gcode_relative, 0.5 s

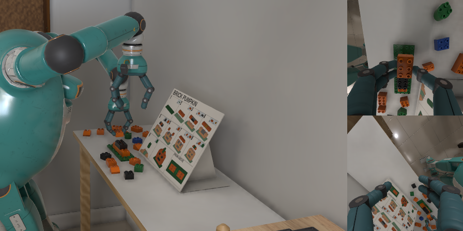R 338 -307 326, 1 1 -100, -92 39 -1, 56, tips 0 -37 146, 12 36 147, -12 36 147. L 348 210 78, 0 0 -100, 98 21 0, 27, tips 0 22 145, 12 -23 146, -12 -23 146. Base. Camera 162 -1742 681, 20 94 -26, 98 -20 4

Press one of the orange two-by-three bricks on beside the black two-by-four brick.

T2 G91 G1 X-4.1 Y-0.6 Z-12.4 A0.1 B1.1 C0.5 S12.6
T2 M100 (thumb) 0.0 1.0 0.5
